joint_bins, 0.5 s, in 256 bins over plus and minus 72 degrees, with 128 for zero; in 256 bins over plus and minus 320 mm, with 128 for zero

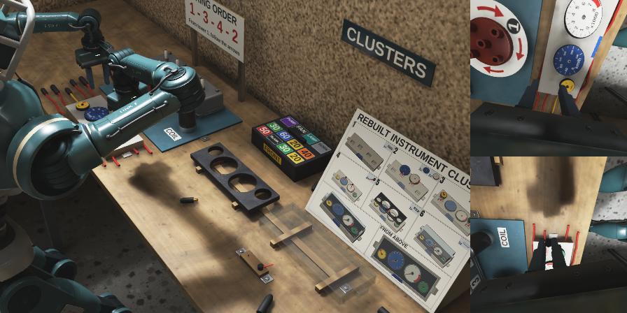R joints 108 22 -104 106 -76 78 -9, 398 -36 117, 1 0 -100, -100 -2 -1, 12. L joints 95 47 -92 92 -86 91 -59, 497 238 111, -2 -1 -100, -97 25 1, 41. Torso joints 370. Base. Camera -430 -1146 1049, 60 52 -61, 66 -75 0

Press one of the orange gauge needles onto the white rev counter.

117 90 136 87 125 134 58 1 127 129 129 102 126 129 101 87 128 128 128 128
